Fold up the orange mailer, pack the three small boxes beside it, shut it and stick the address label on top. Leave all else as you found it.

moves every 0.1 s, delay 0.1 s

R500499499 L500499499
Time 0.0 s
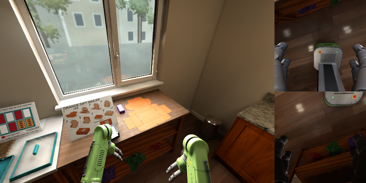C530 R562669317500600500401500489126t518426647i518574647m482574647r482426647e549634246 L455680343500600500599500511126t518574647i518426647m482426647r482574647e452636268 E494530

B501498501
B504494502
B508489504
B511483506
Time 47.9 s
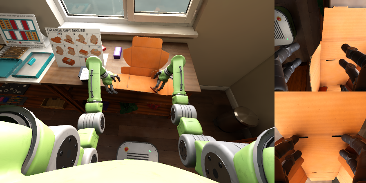C559 R537669370464593504485499401086t519449646i518551647m482550647r482450647e555622292 L461665360532595502514493599084t518550647i518450647m482451647r482550647e449621284 E504559

Rt500499500 L506511529491501494500
L508504532
Ri500484501 L514500531
L519500527
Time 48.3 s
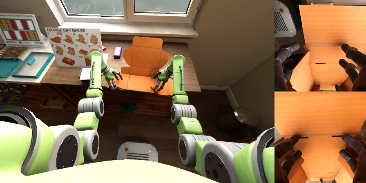C559 R538669370464593504485499401086t518449646i518551646m482550647r482450647e555622292 L464668372537593493515501599084t518550647i518450647m482449647r482550647e448615300 E504559

Rt500499500 L527499520
L532499512
Rt500500501i500483501 L534499505
L532500500m500502500
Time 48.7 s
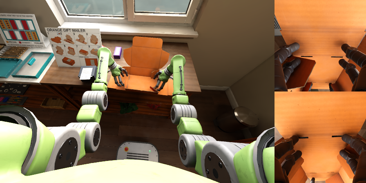C559 R538669370464593504485499401086t518449646i518551646m482550647r482451647e555622292 L477668378537593494515500599084t518550647i518450647m482448646r482550647e453613305 E504559

Rr500499499 L520500499m500503500
hold
Ri500482501r500498499 L501500501
Rr500498500
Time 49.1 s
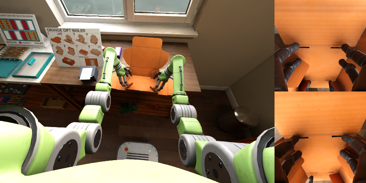C559 R537669370464593505485499401086t518449647i518551646m482551647r482451646e555622292 L481667378537593495515500599083t518550647i518450647m482451646r482550647e455613305 E504559

Rm500500501
Rt501501501 Lm500499500
Ri500481501 L501501501
Rt501501500 L501501502
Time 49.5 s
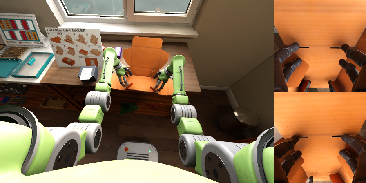C559 R537669370464593505485499401086t518450647i518551646m482550647r482450646e555622292 L482667378537593495515500599084t518550647i518450647m482451646r482550647e455613305 E504559

hold
Rr500498501 L500501501m500499501
Rm500500499 Lm500498501
Ri500480501
